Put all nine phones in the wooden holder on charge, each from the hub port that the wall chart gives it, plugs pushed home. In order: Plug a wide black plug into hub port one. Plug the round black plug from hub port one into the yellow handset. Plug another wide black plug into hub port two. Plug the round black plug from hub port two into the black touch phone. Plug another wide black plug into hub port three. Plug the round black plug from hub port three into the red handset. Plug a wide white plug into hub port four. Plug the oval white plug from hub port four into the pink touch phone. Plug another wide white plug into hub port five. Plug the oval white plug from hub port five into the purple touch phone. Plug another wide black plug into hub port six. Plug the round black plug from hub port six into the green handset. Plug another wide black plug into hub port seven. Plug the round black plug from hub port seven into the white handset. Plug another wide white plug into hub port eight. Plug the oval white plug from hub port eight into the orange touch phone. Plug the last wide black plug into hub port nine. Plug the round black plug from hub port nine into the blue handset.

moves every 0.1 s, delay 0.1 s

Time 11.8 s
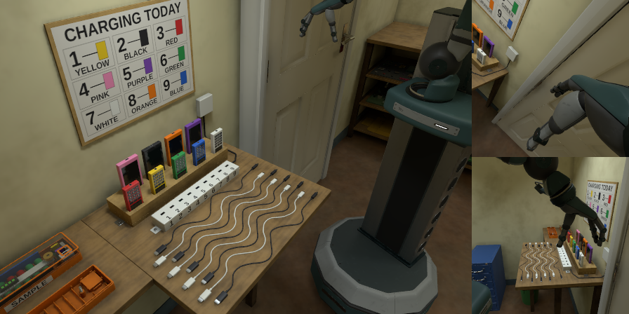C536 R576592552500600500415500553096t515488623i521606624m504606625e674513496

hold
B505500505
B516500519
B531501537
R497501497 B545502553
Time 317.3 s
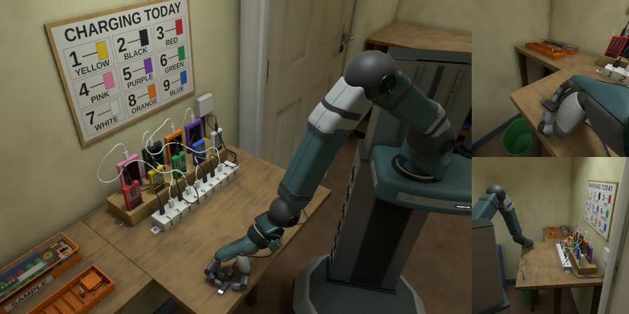C536 R499689372487582444403500522011t518529606i518566607m506544574e573571415

hold
Rt499497500i500495500
Rt499496500i500495500
hold
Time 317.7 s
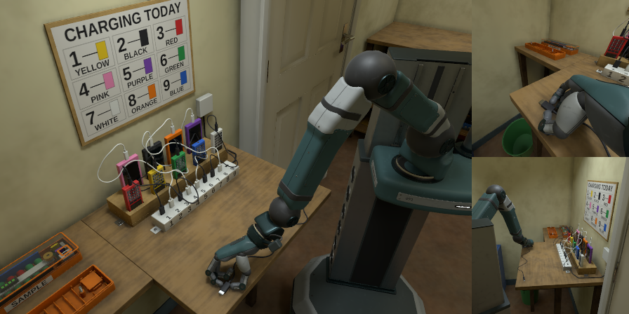C536 R499689372487582444403500522008t518529606i518561607m506544574e573571415

Ri501495501
hold
Ri501495500
Rt500501500i500499499
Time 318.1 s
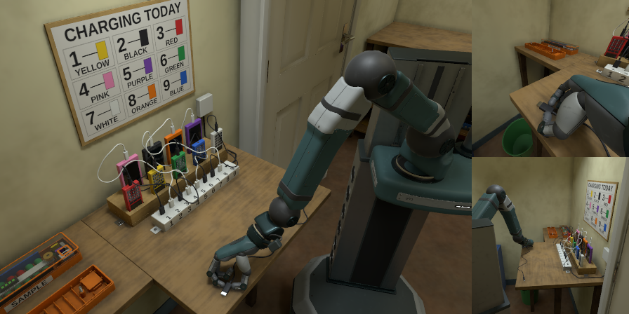C536 R499689372487582444403500522008t517527606i519557608m506544574e573571415

Rt500504499i500497497m500500498
Rt501507498i501495496m500500497
Rt500507498m500500497
Rt500507498i501492497m500500497
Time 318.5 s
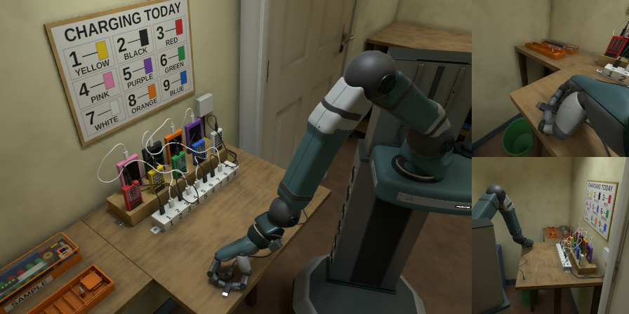C536 R499689372487582444403500522005t518530606i519557607m506544572e573571415

Ri501491496m500500497
Rm500500497
Rt500504497m500500497
R500499500
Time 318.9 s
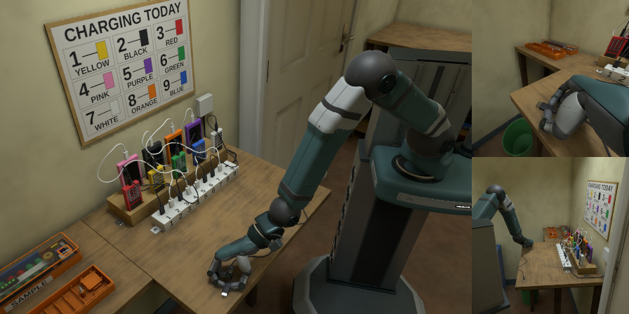C536 R499689372487582444403500522004t518532607i518557608m506544568e573571415

R500494500m500500497
R500485500t500502497i502491495m500500497
R500478500t499499498i501494496m500500497
R500476504504497502500i501494497m500501498
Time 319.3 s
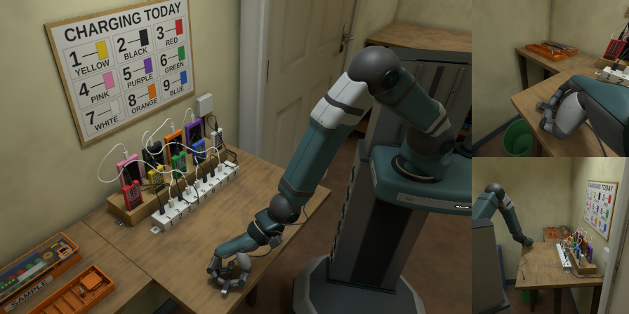C536 R499685372487582444403500522004t518532606i518558609m506544565e574569416

R499478510510491506500t499499499i501494497
R499482516516487510500m500501500
R499488519519484513500t500501499i501496498
R499492520521483513500
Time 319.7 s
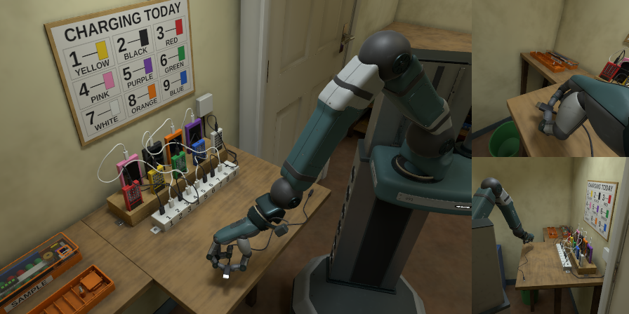C536 R499677377485589456401487508006t517529606i519556608m506545564e579562419

R499492521522483513500t500502499i501496498
R499492521523484513500
R499493521523484513500t500503499
R500494521523485513500t499502499
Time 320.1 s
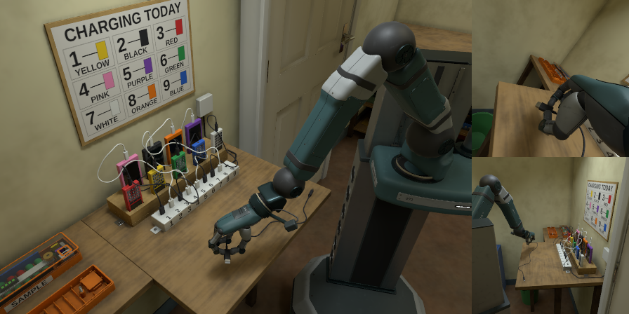C536 R498674387474595482407470477006t518530606i519556608m506545564e582559423

R500494521524485513500
R500494521524485513500
R499494521524486512500t500501499
R500495522525486512500
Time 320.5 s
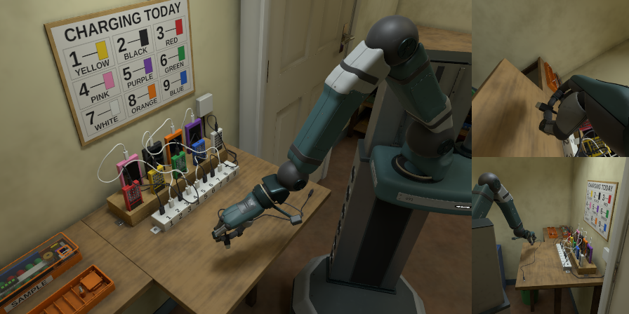C536 R497671397458590506422467447005t517530606i519556609m506545564e584557426

R500495522525487512500
R500495522525487512500
R499495522526488512500
R500496522525489511500
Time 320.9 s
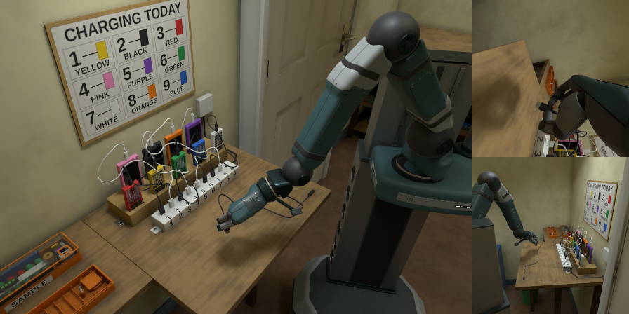C536 R497668406439575527440479423005t517530606i519556609m506545564e585555428

R500497520523490510500
R500498517519492508500
R499498513515495506500
R499499509509497504500
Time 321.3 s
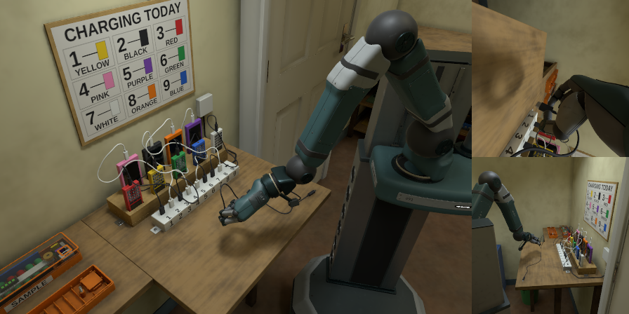C536 R496666414426556538452497412005t517530606i519556609m506545564e585555430

R500499504504499502500
hold
hold
hold
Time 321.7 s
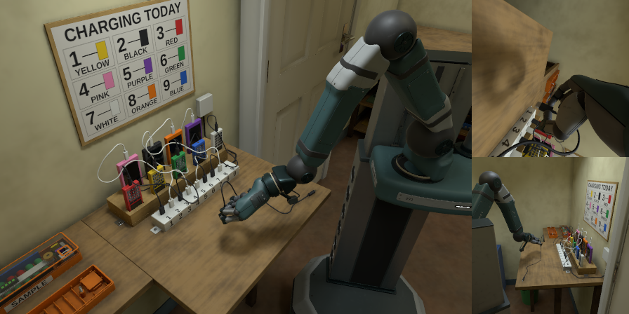C536 R496666416424551540454501411005t517530606i519556609m506545564e584555430

hold
B499500500
B491500500
B479500500
R500500502500500500500 B465500500
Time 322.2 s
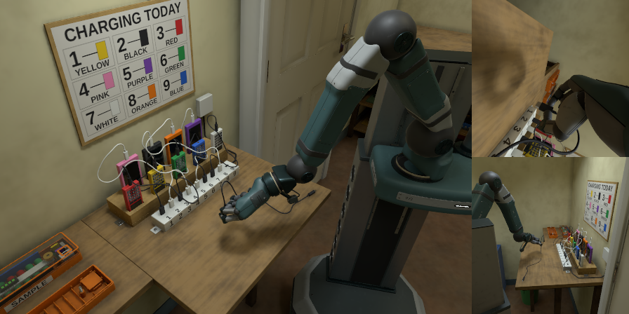C536 R496666417424551540454501411005t517530606i519556609m506545564e585555432

B454500500
B445500500
B439500500
B435500499
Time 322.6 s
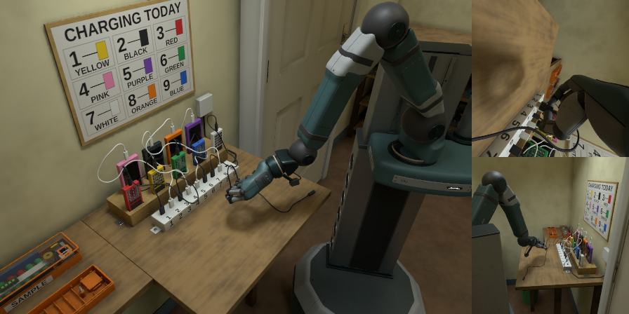C536 R500666438424551540454501411005t517530606i519556609m506545564e588556449

Rt501503498i501494497 B436500499
B439500500
R500500499 B445500500
B454500500
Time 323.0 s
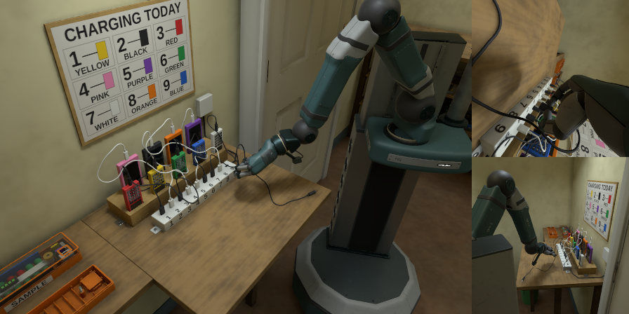C536 R505666461424551540454501411005t518531607i519556609m506545564e594556475

B465500500
B478500500
hold
hold
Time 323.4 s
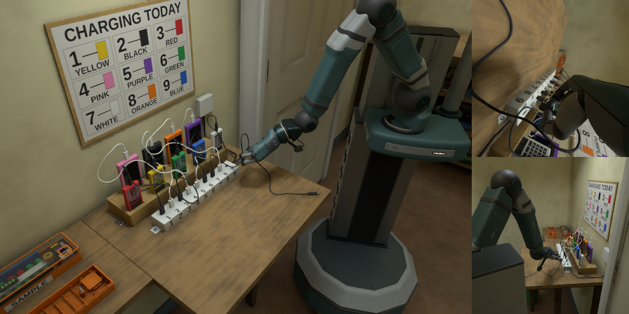C536 R509666477424551540454501411005t518531607i519557609m506545564e597555491

hold
hold
R498499502
R486498508500502500500
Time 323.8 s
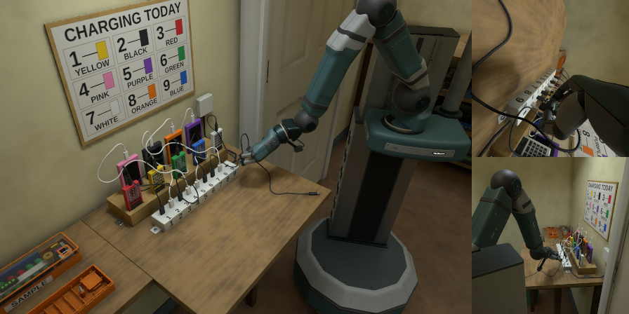C536 R509666476424551540454501411005t518531607i519557609m506545564e597555491

R474499515500504500500
R474505517500504500500
R480512514500503500500t500503498i501493497
R487513509500502500500t500504498i501492496
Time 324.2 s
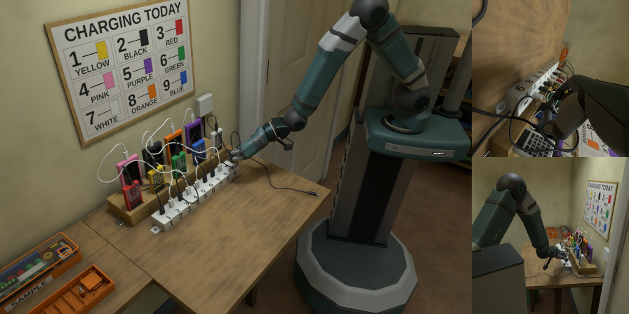C536 R500667482426551544450502414005t518531607i519557609m506545564e593558493

R491511507500502500500t500503499i501493497
R496506504t500503498
R499502501
Rt500504497i501492496
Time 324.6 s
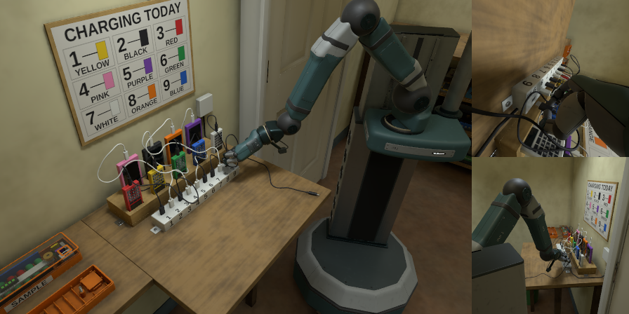C536 R496671484427552545448502415004t518532607i519557610m506545564e589562493

hold
hold
R500504497501499503500
R500507495502498505500
